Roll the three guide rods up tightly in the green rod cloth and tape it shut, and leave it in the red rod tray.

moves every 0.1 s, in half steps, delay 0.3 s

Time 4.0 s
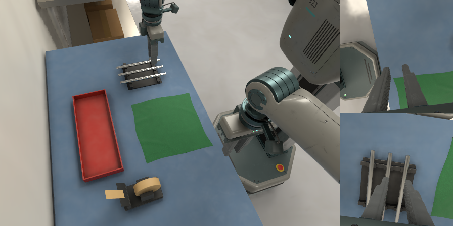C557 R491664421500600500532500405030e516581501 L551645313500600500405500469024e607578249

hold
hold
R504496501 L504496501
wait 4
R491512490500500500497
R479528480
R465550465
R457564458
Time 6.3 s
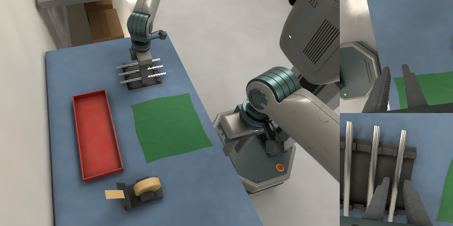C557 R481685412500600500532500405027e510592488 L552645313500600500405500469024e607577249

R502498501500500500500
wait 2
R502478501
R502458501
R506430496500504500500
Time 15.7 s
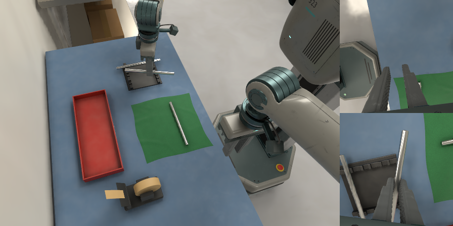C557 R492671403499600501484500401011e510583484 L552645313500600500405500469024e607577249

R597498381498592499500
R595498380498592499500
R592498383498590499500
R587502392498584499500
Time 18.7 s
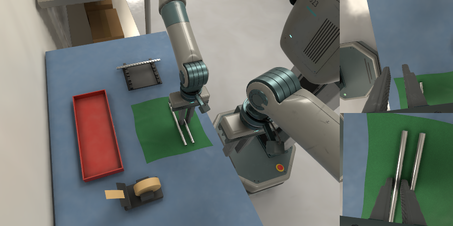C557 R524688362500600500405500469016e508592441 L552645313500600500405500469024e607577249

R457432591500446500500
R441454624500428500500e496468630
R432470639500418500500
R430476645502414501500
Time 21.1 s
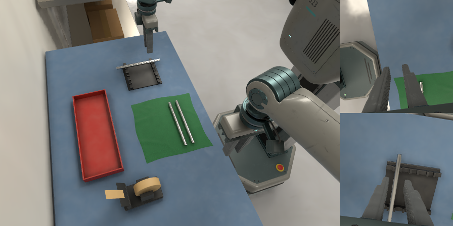C557 R484666436500600500532500405029e520582510 L552645313500600500405500469024e607577249

R472556490
R485550495
R496544499
R500536500
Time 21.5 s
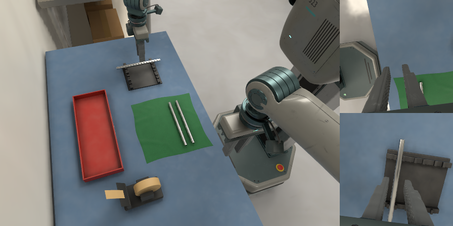C557 R476677433501600501532500405029e516588504 L551645313500600500405500469024e607577249

R500524500
hold
hold
R502500501498500499470
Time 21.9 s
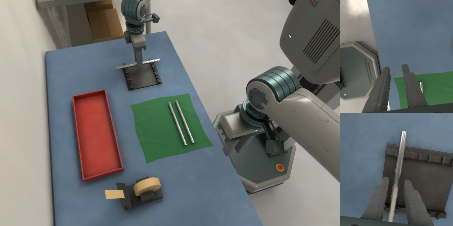C557 R475684433500600501532500405029e516592503 L552645313500600500405500469024e607577249

hold
hold
hold
hold
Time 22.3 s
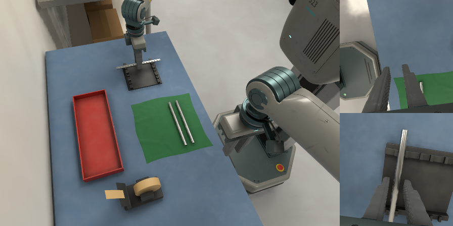C557 R474685433500600500532500405011e516592503 L552645313500600500405500469024e607577249

hold
R502478501
R504458499e501474498 Le497500501
R506428494499504502500
R517416482501512503500
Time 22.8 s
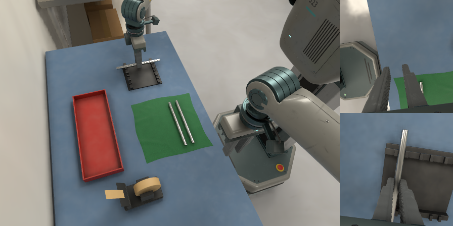C557 R474685433500600500532500405011e516592503 L552645313500600500405500469024e607577249

R542426451502532501500
R571450416500554500500
R594476386501574498500
R607490372500584500500e469486411
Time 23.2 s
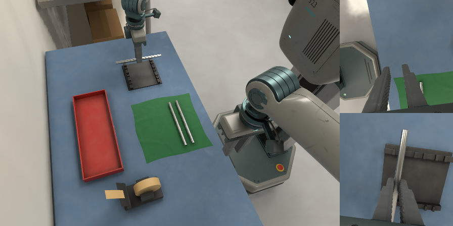C557 R476674430499600500526500403011e516585503 L552645313500600500405500469024e607577249

R614494363498590499500e468486396
R616496362498592499500
R616496362498592499500
R616498362498592499500
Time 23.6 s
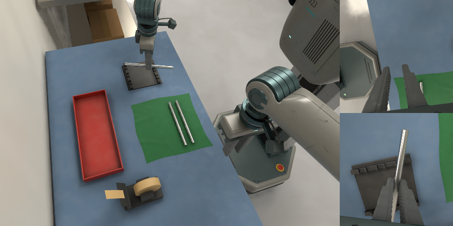C557 R492671411499600501483501401011e512583491 L551645313500600500405500469024e607577249

R616498362498592499500e482498359
R616498364498592499500e490496355
R613498367498590499500
R605500377498584499500
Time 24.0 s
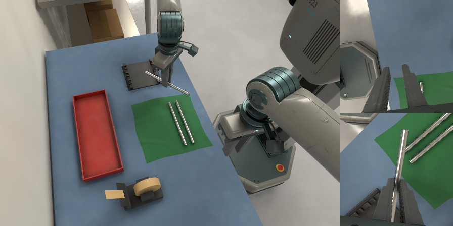C557 R510671389499600501437500422011e508582471 L552645313500600500405500469024e607577249

R583510404498566499500
R556520435498546499500
R531520466498526499500
hold
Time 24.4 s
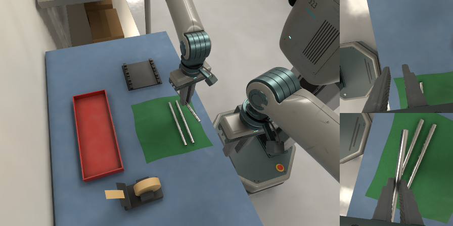C557 R527672369500600501409500459011e508581448 L552645313500600500405500469024e607577249

hold
hold
hold
R501512503
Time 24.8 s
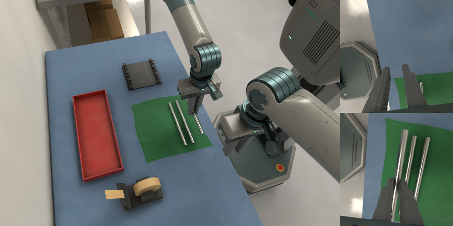C557 R530674364500600500405500469011e508583443 L552645313500600500405500469024e607577249

R501530504
R500550506
R499558508500502500500
R497556508
R498546506
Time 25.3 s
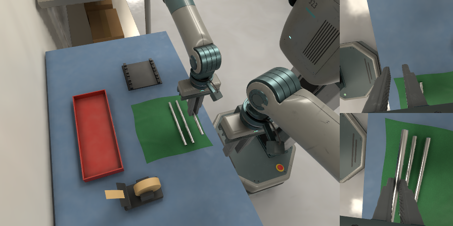C557 R531677364500600500405500469011e508586442 L552645313500600500405500469024e607577249

R501536504
R501528503499500502510
R503518503500500500505e499508496
hold
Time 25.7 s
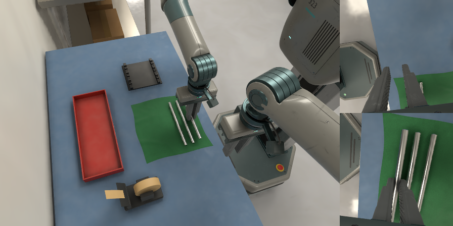C557 R530686365500600500405500470011e508592442 L552645313500600500405500469024e607577249

hold
hold
hold
R501478503 L499516516
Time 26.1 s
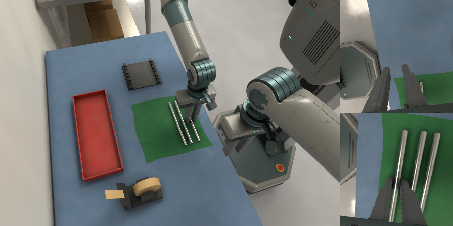C557 R530689365500600500405500470017e508592442 L552645313500600500405500469024e607577249

R503454505499500502507 L496538530
R501428523 L493562546
R498420550 L490574556
R493436589 L488580561
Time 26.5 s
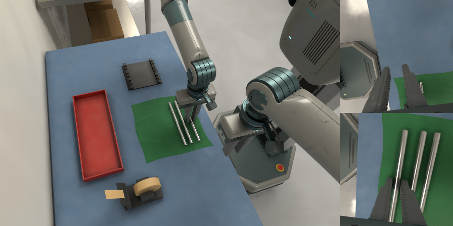C557 R530687365500600500405500470020e508591442 L551647314500600500405500469024e606578250

R489462621 L486584565e436542533
R487484639501500498500 L488586566
R485492643 L489584564
R488496623e509492621 L491576558501502503500
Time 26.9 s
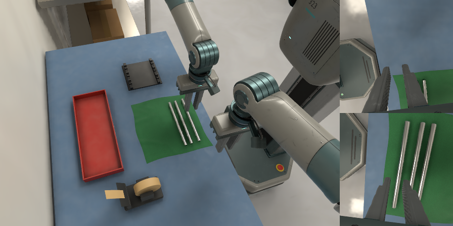C557 R529676376499600500405499470024e507584454 L549660323500600500405500469024e596584254

R491496596 L490562547
R497496558 L494540530
R500498530
L501506504500500500500
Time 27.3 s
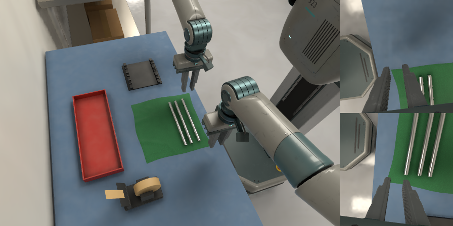C557 R527675396500600499405499470024e508582475 L547673333500600500405500470024e587591259

hold
hold
hold
R503514492 L501516509
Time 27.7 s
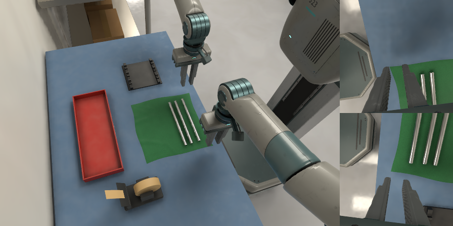C557 R526675400500600500405500470024e509582479 L547675334500600500405500470024e586593261

R504532482 L499532516
R503550478500498500500 L500550519500498500500
R503558480 L498556518
R503554486 L500554513
R504546495 L500546506
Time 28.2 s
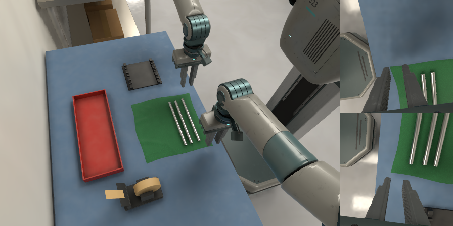C557 R527678398500600500405500470024e508585476 L547678336500600500405500470024e584596262

R503534499 L503534503
R502524501 L502524501
R502518501 L502516501
R502514501 L502512501
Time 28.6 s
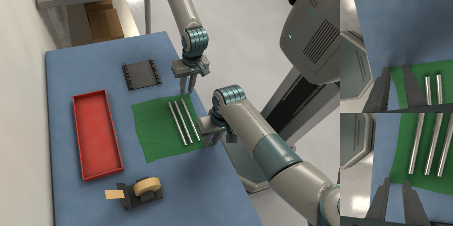C557 R527687396500600500405500469024e508591473 L546687337500600500405500469024e583602263

L502512501
hold
hold
R502508501e499502497 L502510501
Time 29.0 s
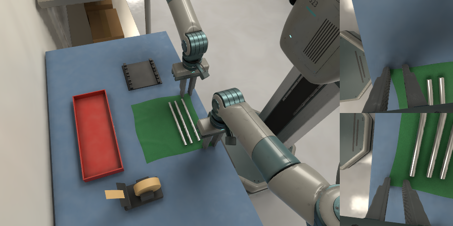C557 R527689396500600500405500469023e507592473 L546689337500600500405500469024e583602264

R502506501500500500494e500498494 L502508501500500500494
R500506500 L498506499
R496506499500500500494 L496506499500500500493
R494506498 L494506498
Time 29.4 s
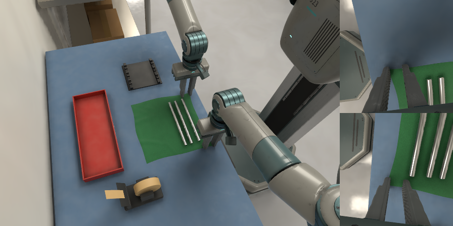C557 R527689396500600500405500469018e507591473 L546689338500600500405500469019e583603264

R492506499500500500496 L492506497500500500496
R490506499 L491506497e494496506
R490506499500500500495 L491506495500500500495
R490506499 L491506495
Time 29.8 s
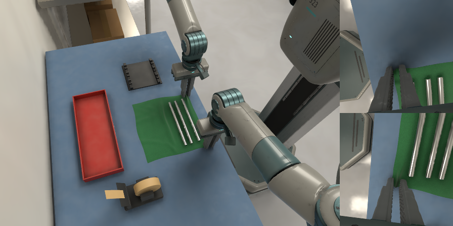C557 R526689396500600500405500469006e507591473 L545689337500600500405500469008e583603264

R492506499 L493506496
hold
hold
hold
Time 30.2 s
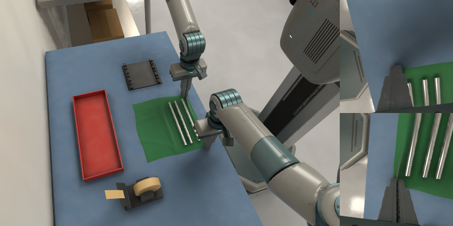C557 R525689395500600499405500469002e507591473 L544689337499600500405500469000e583602264

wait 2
L500492500
L503478499498500499524
L506458496
L509442492
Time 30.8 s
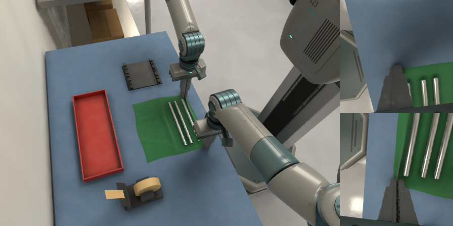C557 R524689395500600499405500469002e507591473 L544689337500600500405500469000e583601264

L512438489
L513444487
L510460491
L506478496
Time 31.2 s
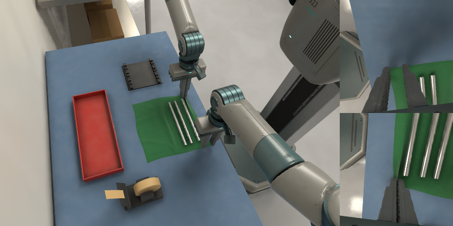C557 R524689395500600499405500469002e507591473 L544681336500600500405500469024e584597262

hold
hold
hold
L494512511
